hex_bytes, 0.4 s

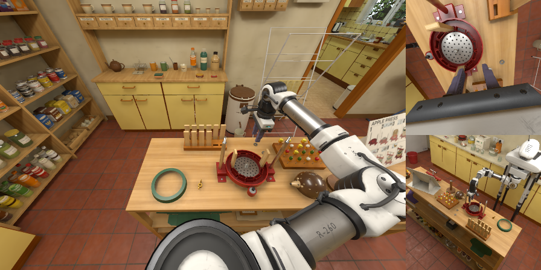R 254 451 460, -1 100 0, -2 0 100, 40. Base. Head 0 44. Camera 667, 0 69 72, 100 0 0

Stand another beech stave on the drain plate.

B2EC52812800800800C2C800800800800800
